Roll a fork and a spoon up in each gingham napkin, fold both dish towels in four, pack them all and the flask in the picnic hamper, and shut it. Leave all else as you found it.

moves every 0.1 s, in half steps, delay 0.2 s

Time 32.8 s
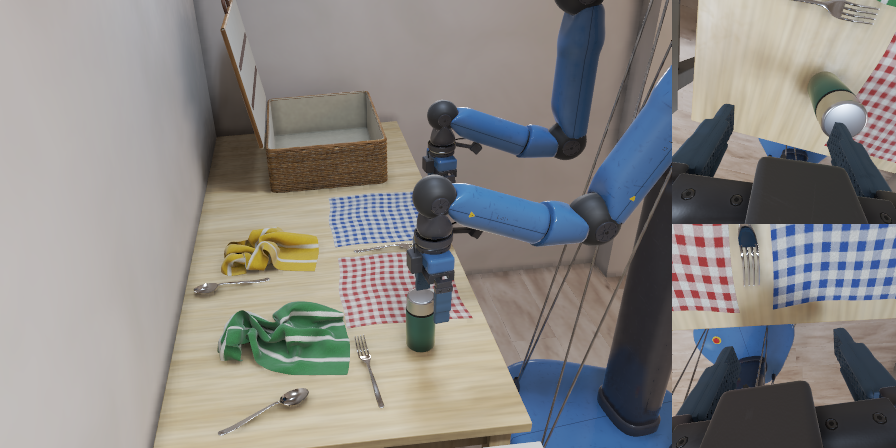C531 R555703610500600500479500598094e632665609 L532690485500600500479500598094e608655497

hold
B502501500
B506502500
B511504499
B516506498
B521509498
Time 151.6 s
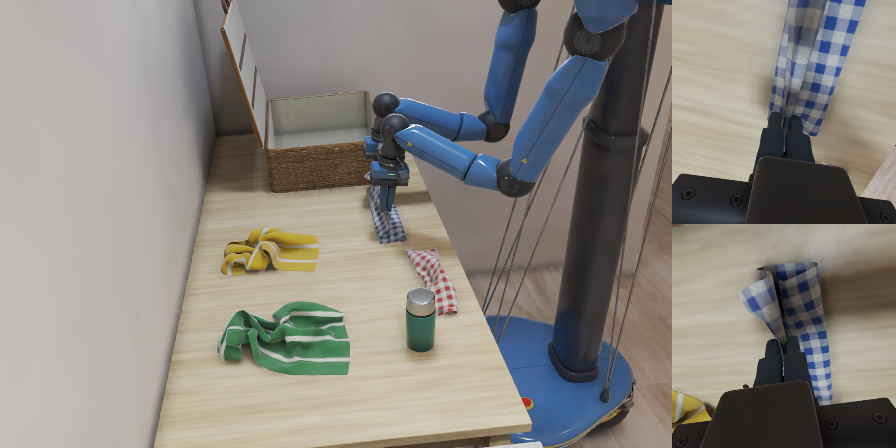C531 R519714658488599499599512508007e603677667 L522714616488599499599512509007e596673576

R542540505500500489500 L542538505502500490500
R532540503500500489500 L535540503500500489500
R524540502502500490500 L524540502502500490500
R514534501502500493500 L514534501502500493500
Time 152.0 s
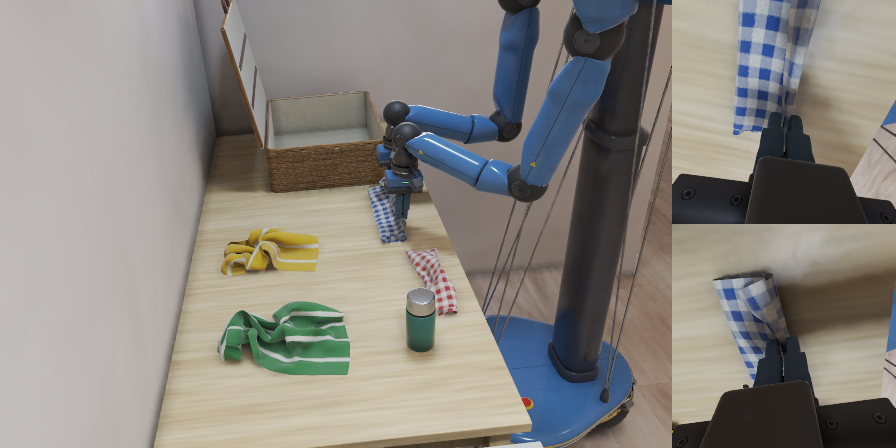C531 R529722658495600499600505508007e610678668 L532722617495600499599505509007e600675574

R508526500500500494500 L507526499500500494500
R504514502 L504514499
hold
R501500499
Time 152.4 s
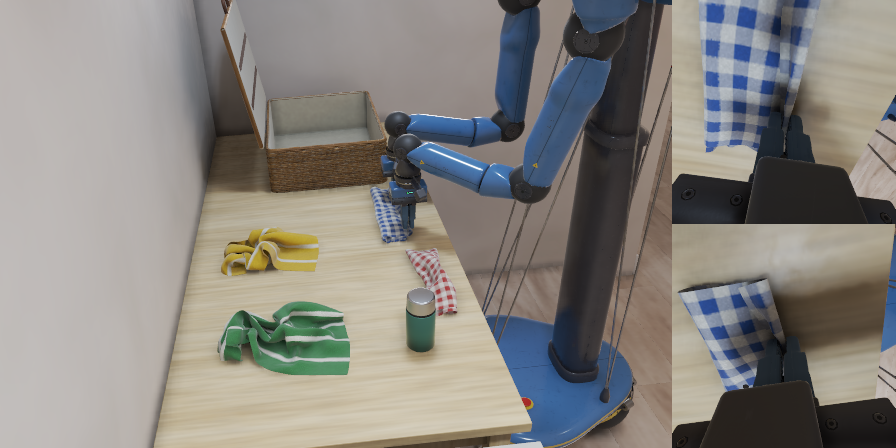C531 R531729659500600500600500508007e610678668 L534728617501600500600499509007e601675573

hold
L500500500
hold
R500500500500500500513 L500500500500500500513
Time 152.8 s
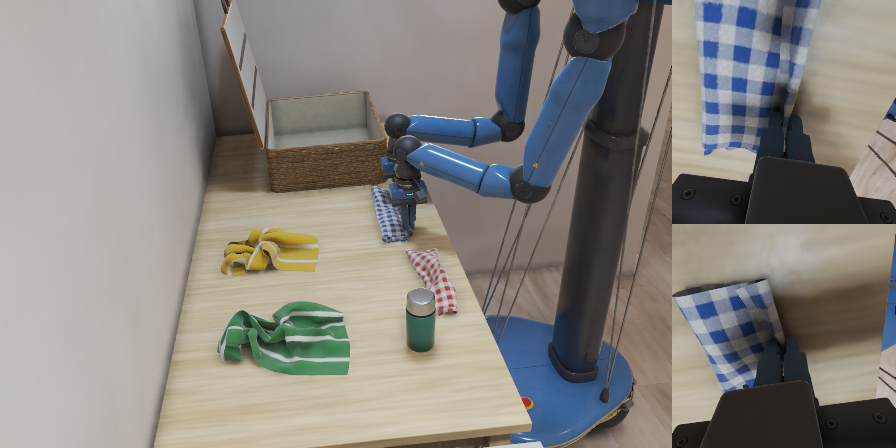C531 R532729659500600500600500508007e610678668 L535728617501600500600499509007e601675573

hold
hold
hold
L500500500501500499500
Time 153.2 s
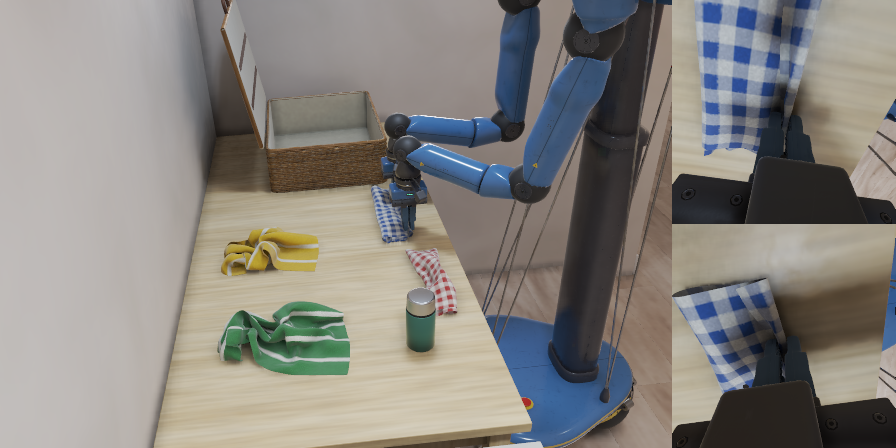C531 R531729659500600500600500508015e610678668 L535729617501600500600499509011e601675573

R503500500500500492500 L501500501502500493500
R504500502502500485500 L504502502501502486500
R504502502501498483500 L506504500501502483500
R504502502501498483500 L506502500502500485500
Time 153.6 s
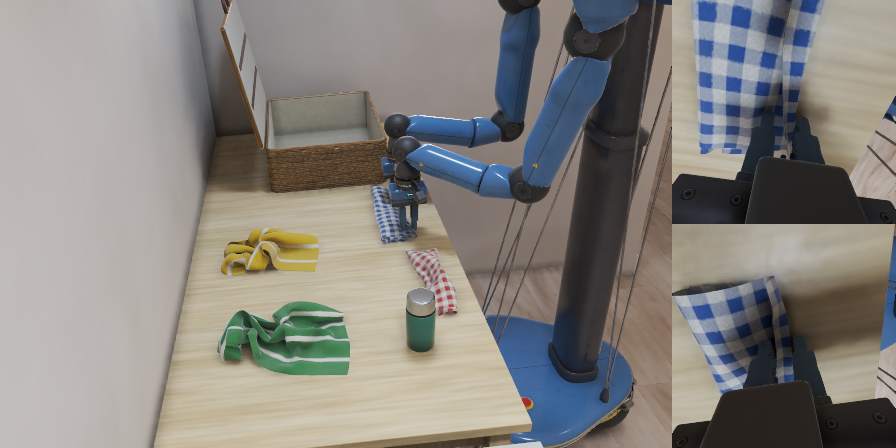C531 R532729659503600500600497508020e609678668 L535729617503600500600497509020e600675574

R503500500 L503500500502500490500
R501498499
R501498499501500499500
hold
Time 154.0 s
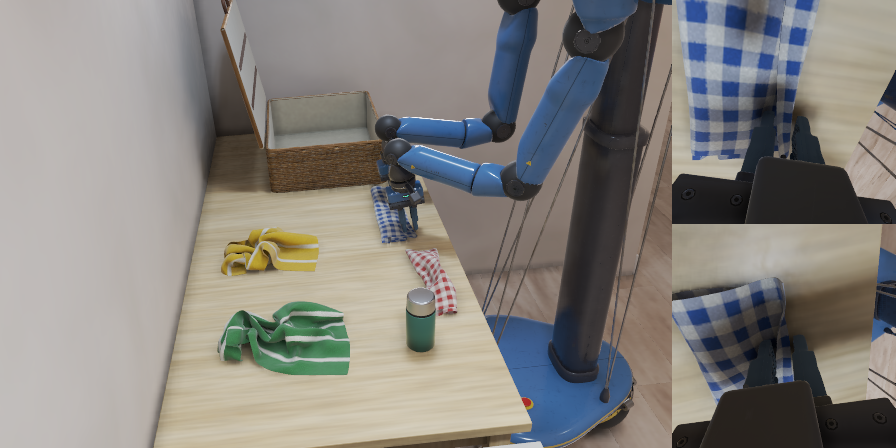C531 R532729659513599501599487509020e604678667 L536729617514599501599486508020e596673575

hold
R507500502499500499500 L508500500500500497500
R515502502 L517500501
R524502502499502496500 L524500502499500496500
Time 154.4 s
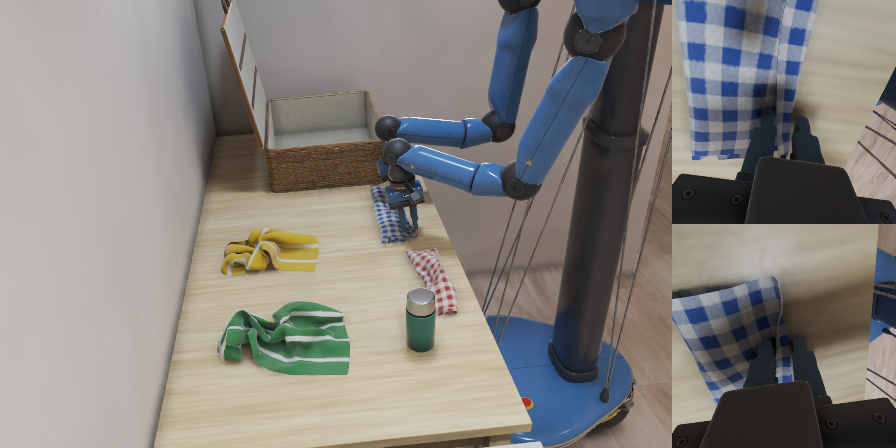C531 R533729659514599502599486509020e604677667 L536729617514599501599486508020e596673575

R531500504500502494500 L532500503500498494500
R534500504 L535500503
R535500503 L535500503
R534500501 L532500503
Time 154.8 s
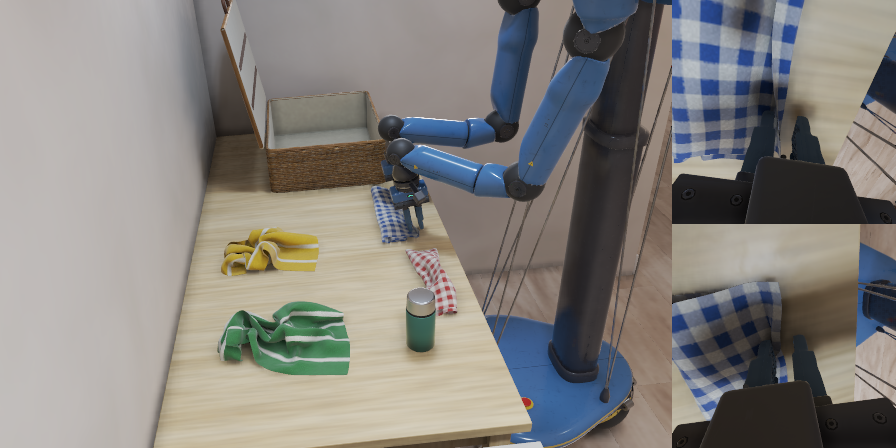C531 R537729659517599501598483508020e607678668 L541729617517599501598483509020e598674574

R528498501 L528498501
R520488501500500503500 L520488501500500503500
R513480502500500506500 L511480500500500506500
R503474500498500507500 L501474501498500507500
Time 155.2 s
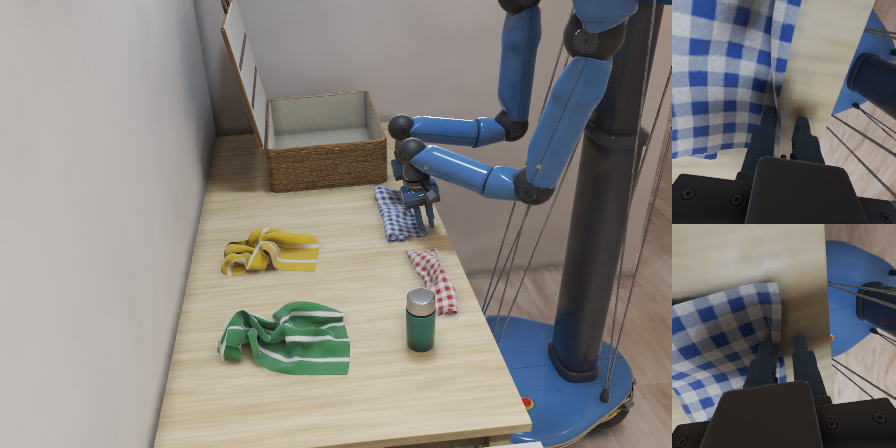C531 R545729660517599501598483508020e614678668 L548729618517598502598483509020e604676572

R496472501498500507500 L496472501498500507500
R489472500500500508500 L489472500500500506500
R485474498501500507500 L485474498500500506500
R487484498 L489484500
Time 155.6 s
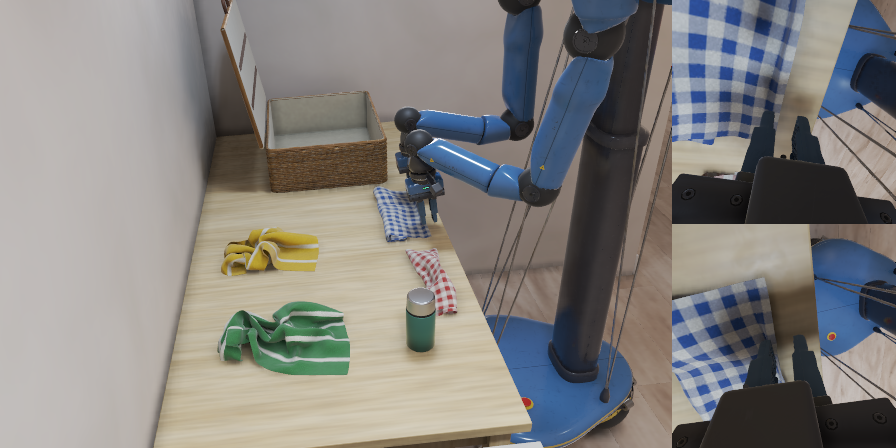C531 R546724660512599500599488508020e617678669 L549724618512599501599488509020e606676571

hold
hold
hold
hold
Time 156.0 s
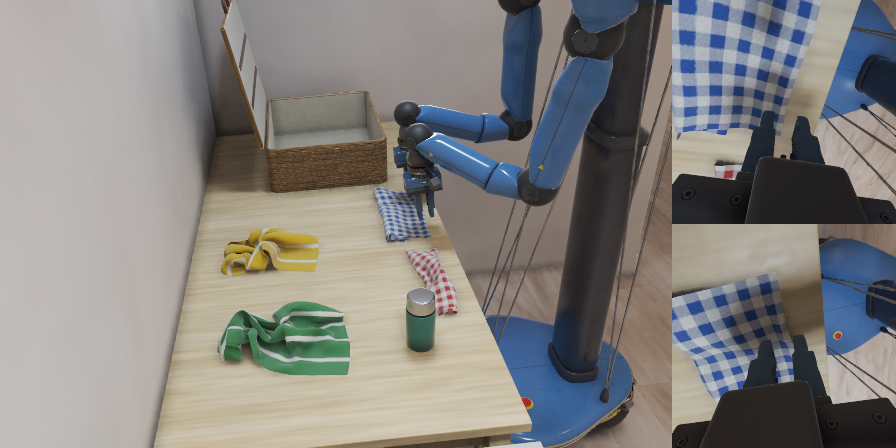C531 R543720660509600501599491508020e616678669 L547720618510600501599490509020e605676572

R487494507500500503540 L486494494498502504540
R471488513498500507540 L472488488500502508540
R455488519498500510540 L457486483501500510540
R444490525500498508540 L447488478500500511540
R438494527500498508540 L443494479498500510540
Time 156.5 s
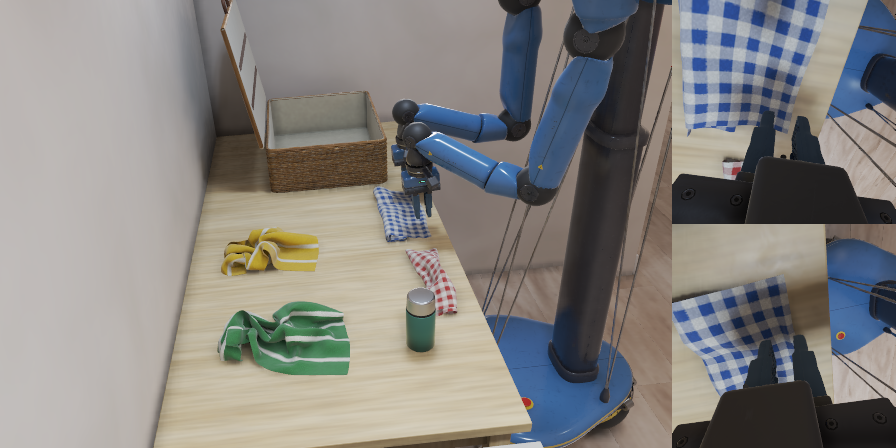C531 R540719661506600500599494508020e614678668 L544719617507600500599493508020e604676572

R437498526500500506532 L441500481498500507533
R442508523500500503500 L444508481
R451514521 L451514482
R470520514 L469520490
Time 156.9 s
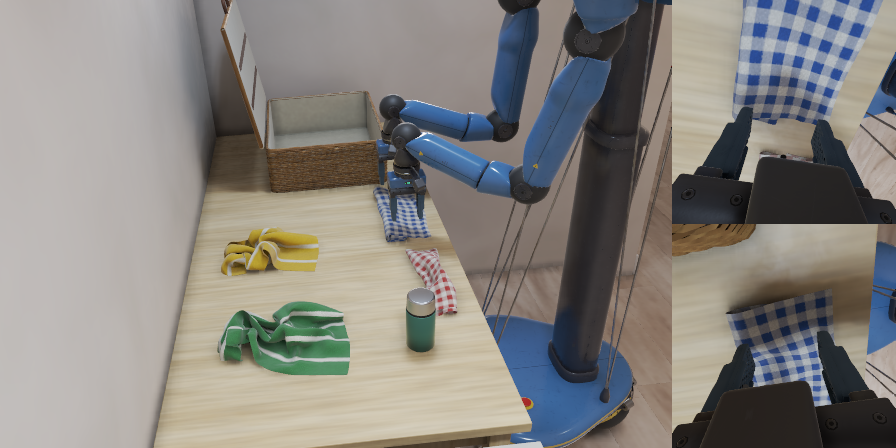C531 R527718667501600499600499509071e605678668 L531718612500600500600500508060e599675573

R487524507 L487524495
R499516501 L497516497
hold
hold
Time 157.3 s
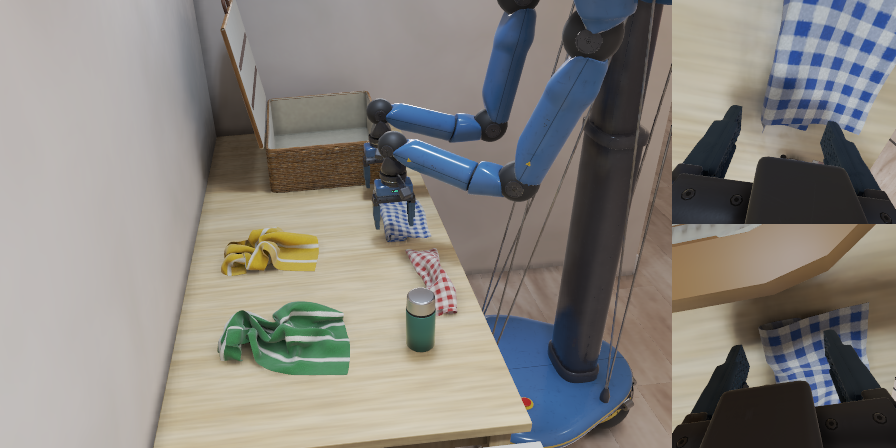C531 R520723670500600499600500509076e599677668 L524722610500600500600500508080e595673574

R500500500
R500502500500500500494 L499502501500500500494
R500506500 L501506501
R500510500 L504510502
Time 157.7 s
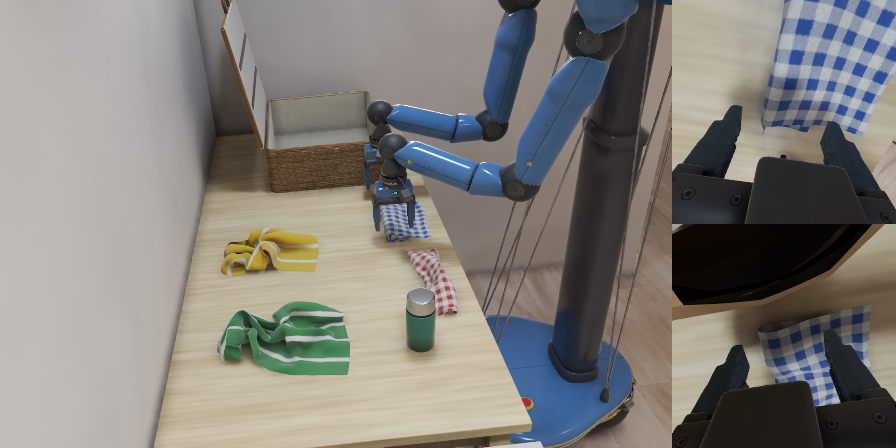C531 R520723670500600499600500509076e599677668 L524723609499600500600501508080e595673574

R503516500 L504516502
R503520500 L504520502500500500494
R503522500501502501500 L506524500
R500522500 L503522500
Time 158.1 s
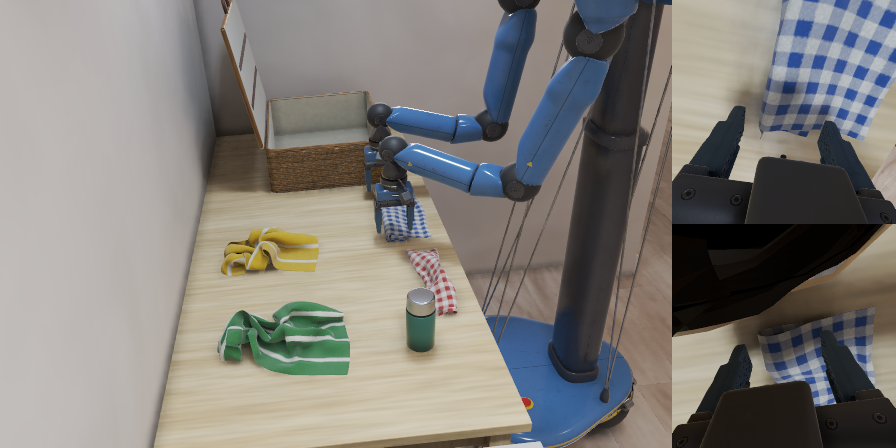C531 R520726670500600499600500509070e599677668 L524726610500600500600500508068e596674573

R500518500 L503516500
R500512500500500500497 L503512500
hold
hold
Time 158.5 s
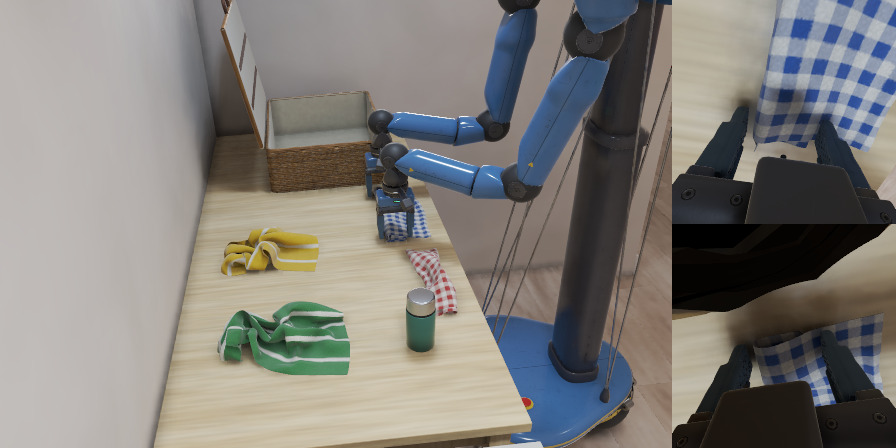C531 R520730670500600500600500508070e600677668 L525730610500600500600500508068e596674573

L500500500
hold
hold
hold
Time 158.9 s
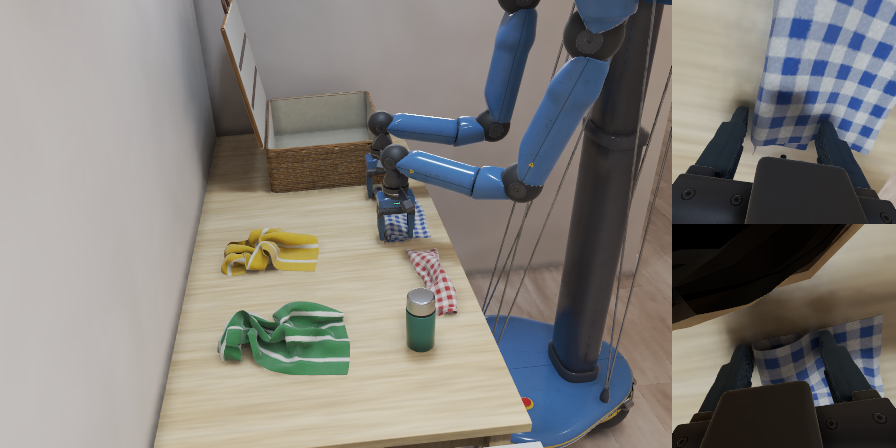C531 R520731670500600500600500508067e600677668 L525731610500600500600500508068e596674573

R500500500500500500492 L500500500500500500492
hold
R500498500500500500492
hold
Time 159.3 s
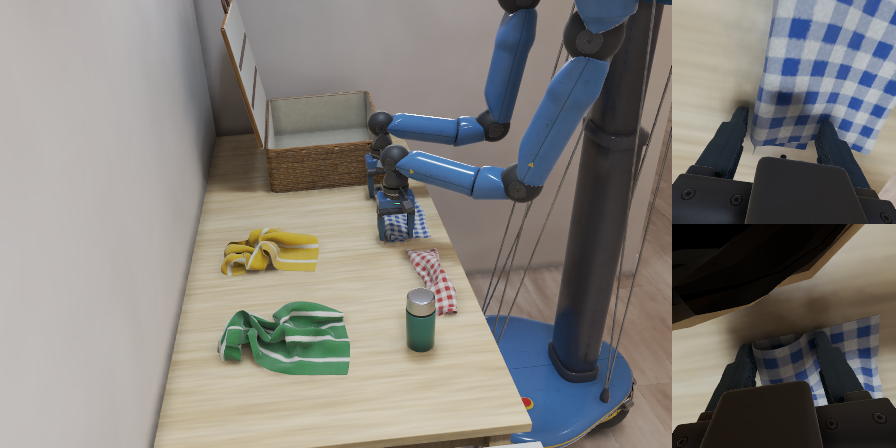C531 R520731670500600500600500508059e600677668 L525731610500600500600500508068e596674573

R500500500500500500492
L500498500500500500492
R500500500500500500492
L500500500500500500492
